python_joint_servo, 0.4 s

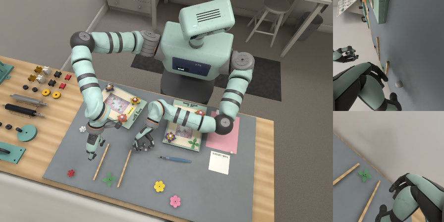R joints 127 75 -112 95 -116 62 -135, 643 -288 103, 0 0 -100, 99 -17 0, 21, tips 14 16 91, 14 63 91, 5 36 62. L joints 93 16 -71 93 49 -101 50, 574 -112 32, 69 40 -61, -50 87 1, 19, tips 14 -18 91, 14 -61 91, 5 -37 62. Torso joints 144. Base. Camera 812 14 911, -46 -8 -88, -24 97 4
right.servo_j([2.211, 1.307, -1.959, 1.666, -2.023, 1.089, -2.353])
right.gripper.move(0.021)
right.move_thumb(0.014, 0.016, 0.091)
right.move_index(0.014, 0.063, 0.091)
right.move_middle(0.005, 0.036, 0.062)
left.servo_j([1.624, 0.276, -1.244, 1.629, 0.848, -1.770, 0.864])
left.gripper.move(0.019)
left.move_thumb(0.014, -0.018, 0.091)
left.move_index(0.014, -0.061, 0.091)
left.move_middle(0.005, -0.037, 0.062)
torso.move(0.144)
base.move(0.000, 0.000, 0.000)

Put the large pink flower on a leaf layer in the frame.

right.move_index(0.013, 0.063, 0.092)
left.servo_j([1.630, 0.278, -1.232, 1.635, 0.862, -1.782, 0.862])
